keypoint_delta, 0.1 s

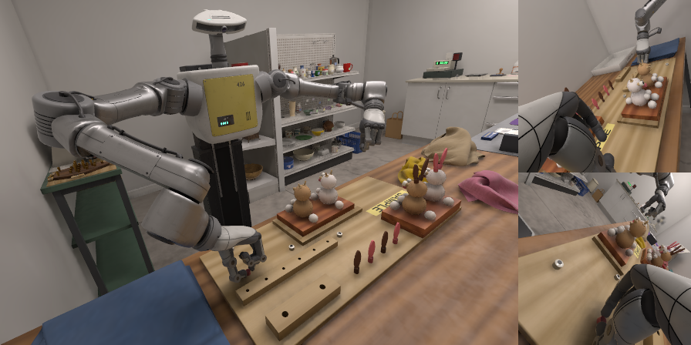R -61 415 410, 19 98 -11, 73 -6 68, 1, tips 18 38 122, 19 63 124, 7 47 77, -11 44 68. L 337 296 810, -21 97 -15, 18 18 97, 9, tips 17 -33 122, 18 -69 124, 7 -47 80, -11 -43 71. Base. Camera 441, -4 39 92, 100 9 0

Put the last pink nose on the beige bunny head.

R499495521509497493500498490t500503499i500499500m500500500r500500500 L500500500499499496501501504t499500500i500500500m500500500r500500499 B500500500
